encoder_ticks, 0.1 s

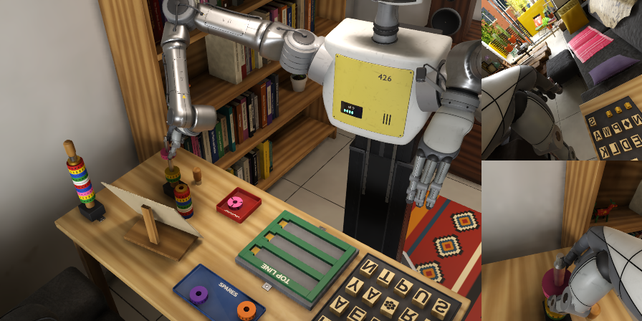R joints 86 99 -121 124 -127 86 14, 362 -596 995, 39 -32 -86, -67 -74 -3, 28, tips 13 18 134, 16 77 135, 7 48 68, -11 47 60. L joints 76 78 -28 118 -94 102 -125, 500 247 1339, 0 0 -100, -100 0 0, 104, tips 9 10 133, 25 -112 135, 6 -113 135, -11 -113 131. Torso joints 813. Base. Camera 1267 375 1990, -62 -46 -63, -55 83 -7
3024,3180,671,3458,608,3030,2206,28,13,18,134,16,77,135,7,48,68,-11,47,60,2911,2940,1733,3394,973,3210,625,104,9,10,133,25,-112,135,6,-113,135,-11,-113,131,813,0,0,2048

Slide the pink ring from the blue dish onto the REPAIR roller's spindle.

2984,3127,650,3429,591,2991,2259,13,12,37,131,18,60,131,7,48,68,-11,46,61,2913,2940,1733,3393,974,3211,625,104,9,10,133,25,-112,135,6,-113,135,-11,-113,131,812,0,0,2048
